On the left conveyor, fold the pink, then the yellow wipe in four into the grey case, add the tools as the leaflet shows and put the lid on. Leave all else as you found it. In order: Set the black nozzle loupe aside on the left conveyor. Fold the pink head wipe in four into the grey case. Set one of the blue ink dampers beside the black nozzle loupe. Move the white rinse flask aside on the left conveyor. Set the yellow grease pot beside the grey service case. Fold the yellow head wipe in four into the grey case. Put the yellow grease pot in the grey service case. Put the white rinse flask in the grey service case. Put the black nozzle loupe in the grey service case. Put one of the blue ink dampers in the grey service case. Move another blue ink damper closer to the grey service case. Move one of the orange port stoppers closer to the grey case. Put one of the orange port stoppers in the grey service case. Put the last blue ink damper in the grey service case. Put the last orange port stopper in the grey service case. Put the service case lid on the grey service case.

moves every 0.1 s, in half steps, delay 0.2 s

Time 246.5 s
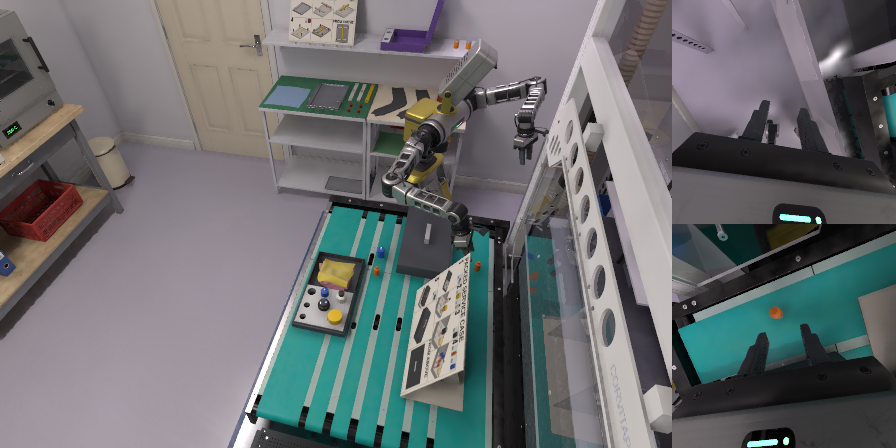C546 R621823511537592487464501407045e548780567 L699802627520597484424505435040e720754701

hold
hold
R499530497
R497558497
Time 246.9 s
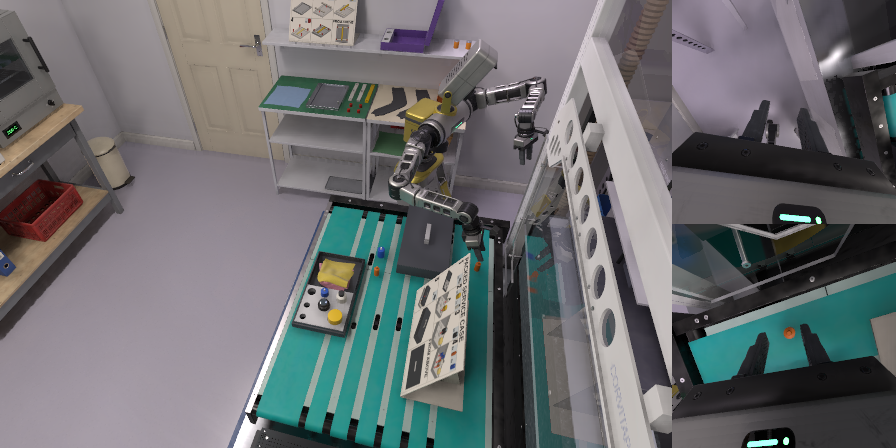C546 R629823512538591486466500406045e553780565 L699802627520597484424505435040e720754701

R496564498
R498550499
R500530500
R500516500500500500471
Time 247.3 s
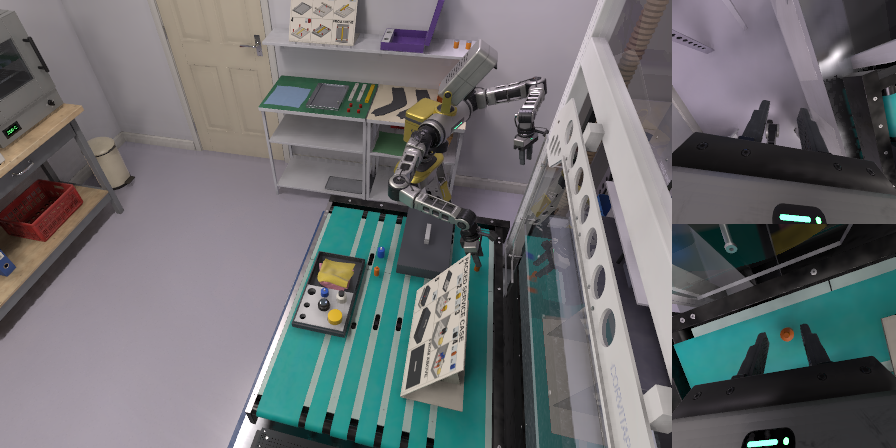C546 R629833511538591486466500406045e553782565 L699802627520597484424505435040e720754701

R500508500
hold
hold
R500458500
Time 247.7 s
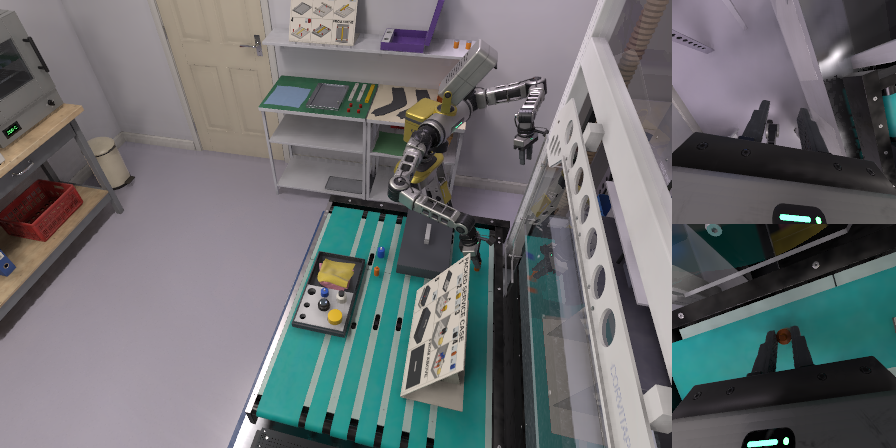C546 R629837511538591486466500406020e553783565 L699802627520597484424505435040e720754701

R500412500500498500495
R499386502500496500500
R495394511499494502500
R479420537499488502500
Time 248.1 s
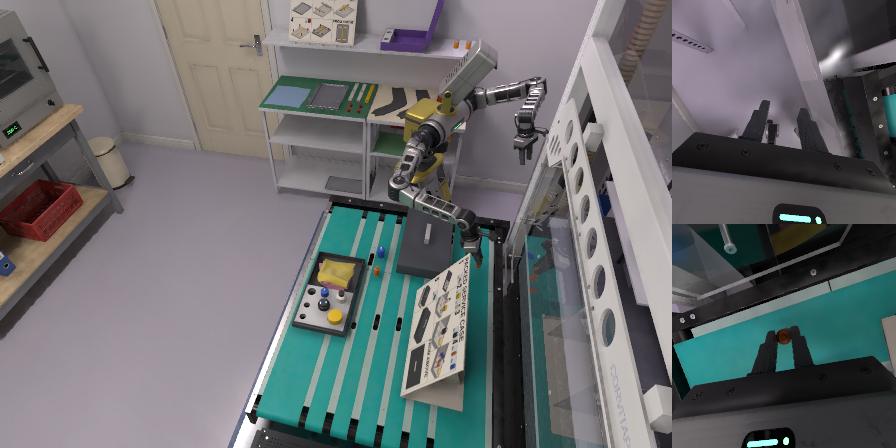C546 R629828511539591486466500406020e553781565 L699802627520597484424505435040e720754701

R459450567502480501500
R446478585502476501500
R444496593502476501500
R443506597502478501500
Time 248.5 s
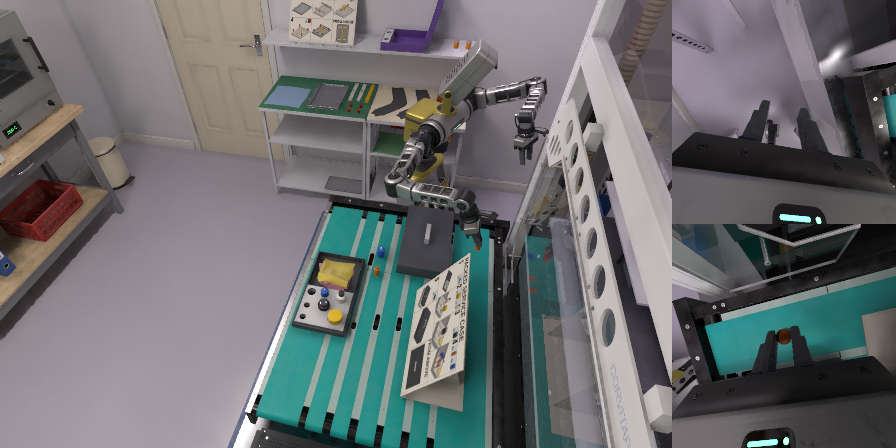C546 R624811519539592489475500403020e548778567 L700802627520597484424505435040e720754701

R442506599502478501500
R442506599503476499500e429498564
R443506597503476499500e436502568
R443506597501478498500e439506576
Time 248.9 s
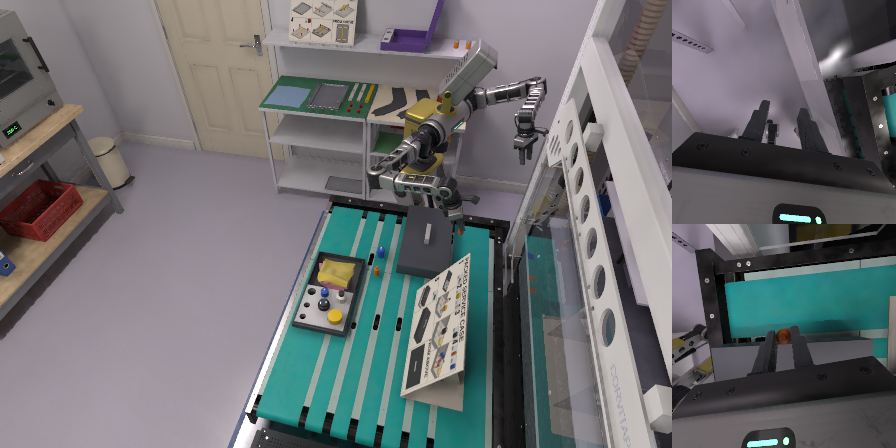C546 R612810539539592496491499400020e531777578 L699802627520597484424505435040e720754701

R446506590501480498500
R467506558503488499500
R490502522
R499502502502498501500
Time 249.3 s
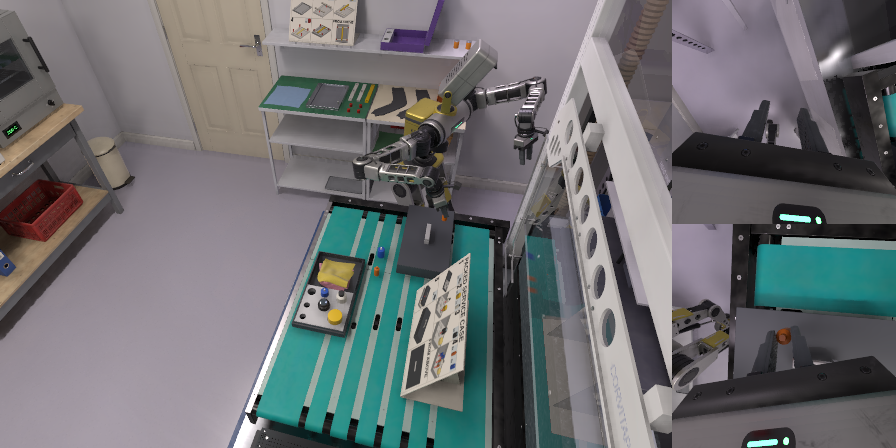C546 R600811559541591502507499400020e518778594 L699802627520597484424505435040e720754701

hold
hold
B499500500
B497500502
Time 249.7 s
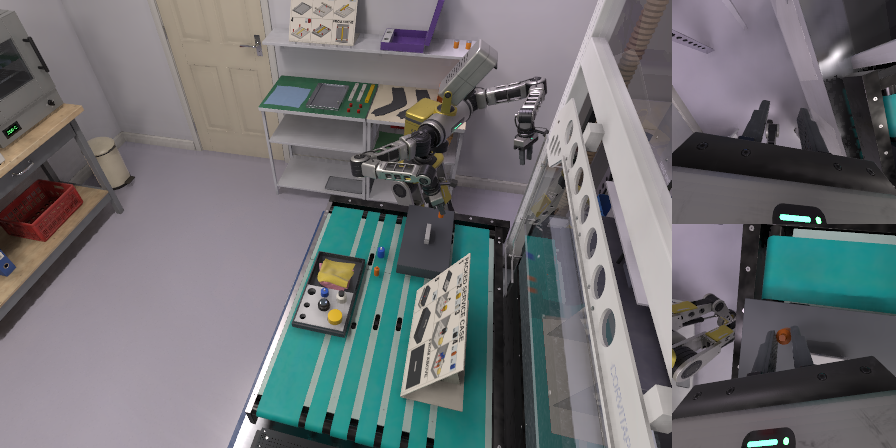C546 R598812561540591504509500400020e517778596 L700802627520597484424505435040e720754701

B493500505
B488500510
B483500514
B479500518
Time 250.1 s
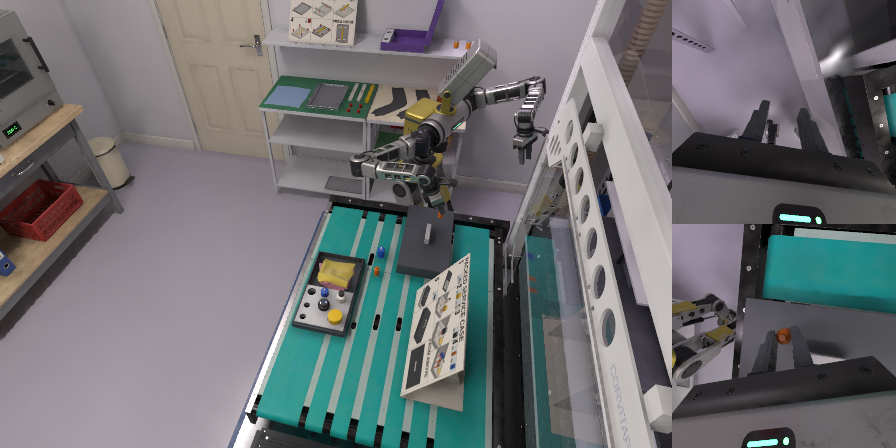C546 R598812562540591504510500400020e516778597 L699802628520597484425505434040e719754702

B474499521
R502500501 B469499525
B465499528
B461499532
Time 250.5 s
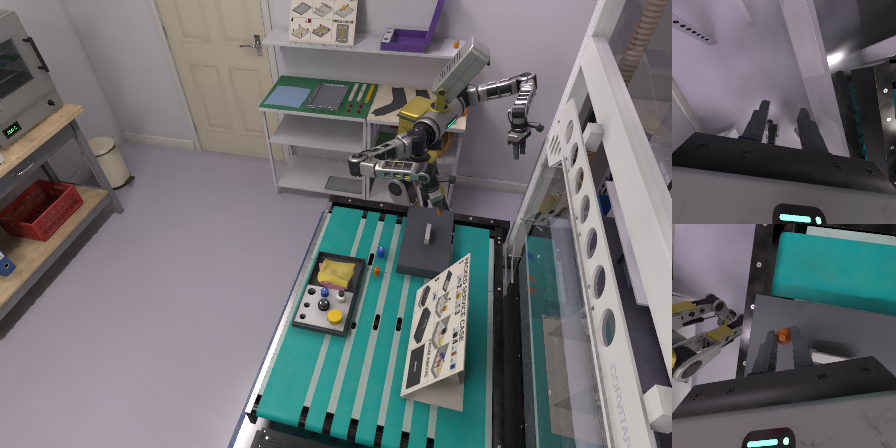C546 R598812567540591506515500401020e514778598 L695802639521597485428505431040e711754713

L501500503 B457499536
B453498539
B449498542
B445498545
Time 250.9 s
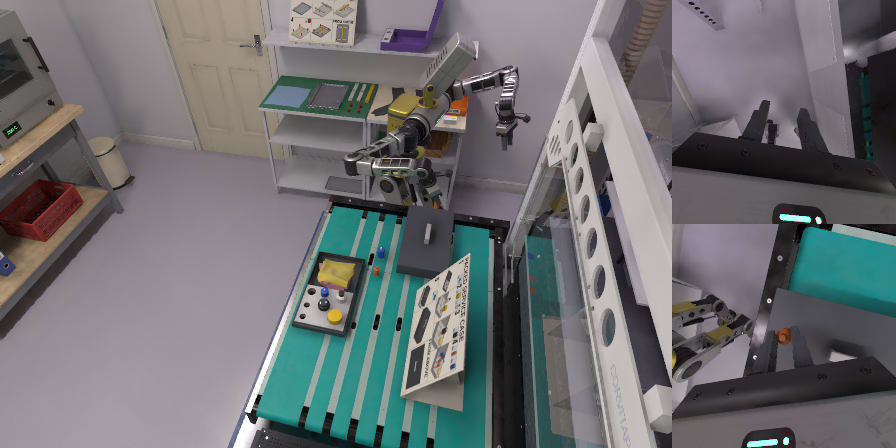C546 R596812577539591510524500403020e509778599 L686802657522597487435505424040e695754733

B442498547
B439497550
B437497552
R500500500 B434496554
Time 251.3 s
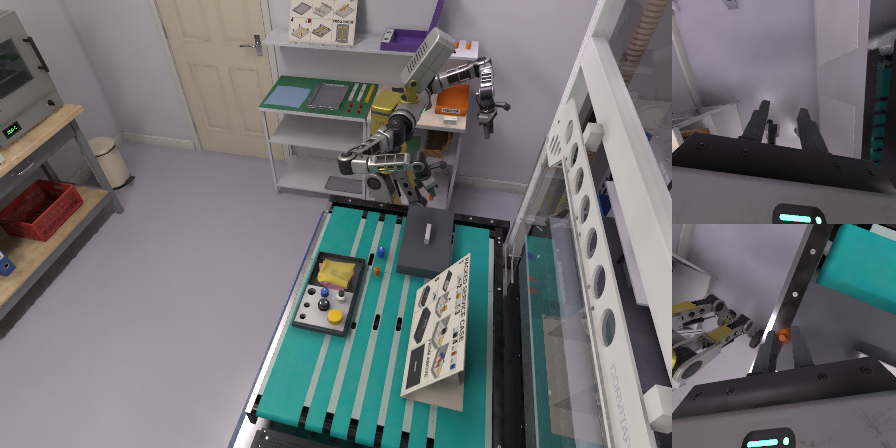C546 R591812590537591515537500407020e503778601 L670802682524597490446504416040e669754758

B432496556
B429496558
B428496560
B427496561
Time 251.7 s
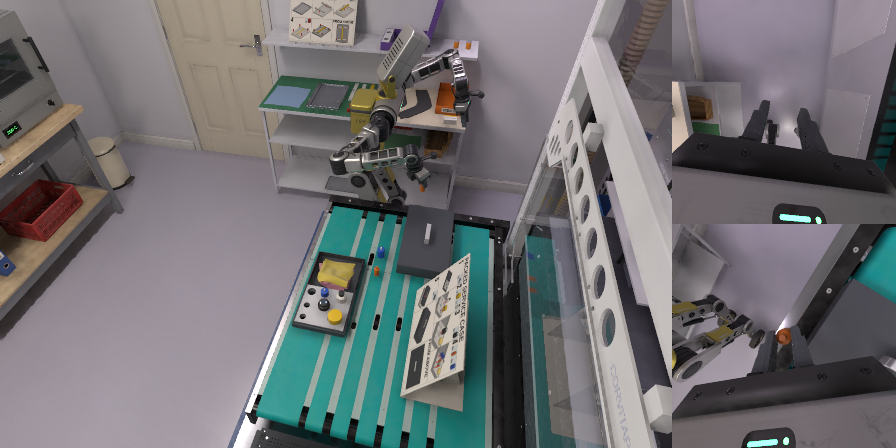C546 R584812605535591521551500414020e494778601 L646802708525597494460504408040e633754783

B426496561
B425496561
B424496562
B424496562
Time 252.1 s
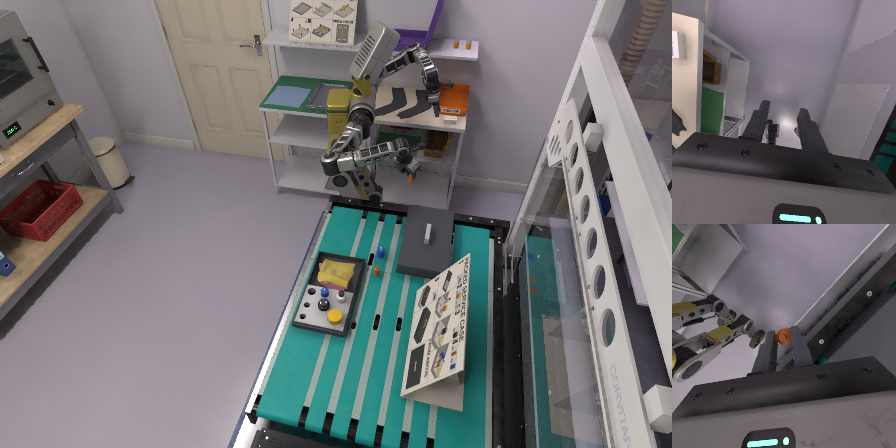C546 R572812620530591527566500425020e485778600 L615802733526597498477504403040e588754805

L500500500 B424496562
B425496562
B426495561
B427496560
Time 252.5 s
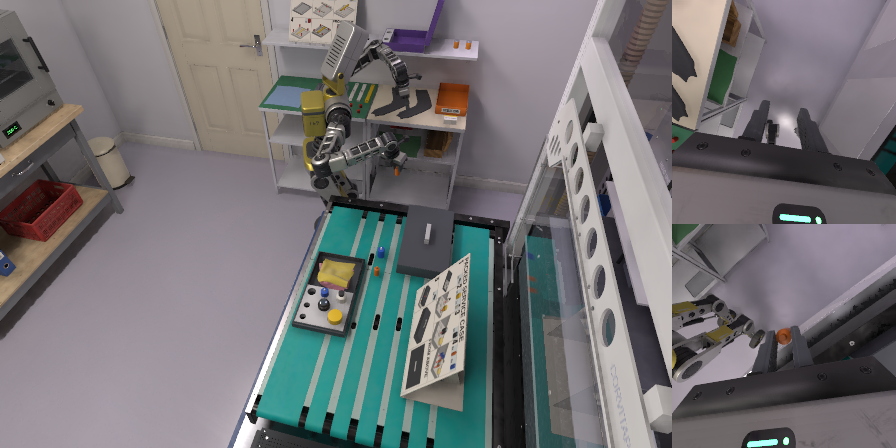C546 R558812633525591532579500438020e476778597 L579802752526597503496504400040e539754818

B429496559
B430496558
B432496556
B435497554
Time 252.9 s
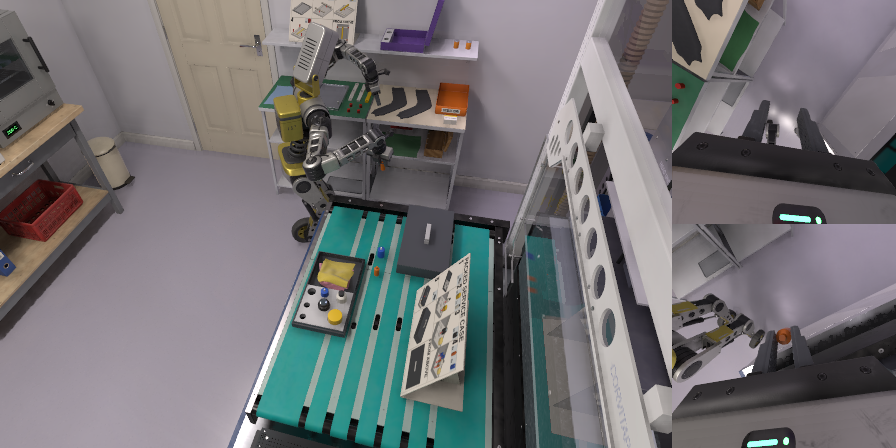C546 R542812643519591536589500454020e468778593 L541802764525597508514504401040e490754821

B438497551
B440498549
B443498547
B446498544
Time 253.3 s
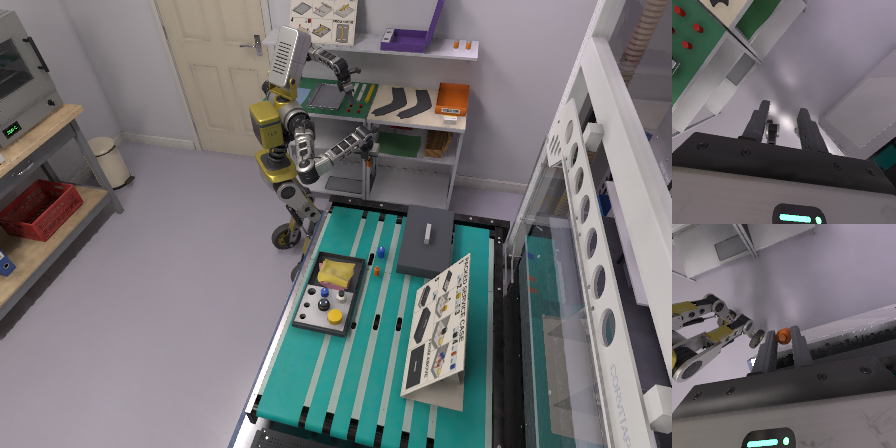C546 R526812649513591538595500469020e462778588 L506802768523597512530504405040e446754816

B450498541
L503500499 B454498538
B458499535
B462499531
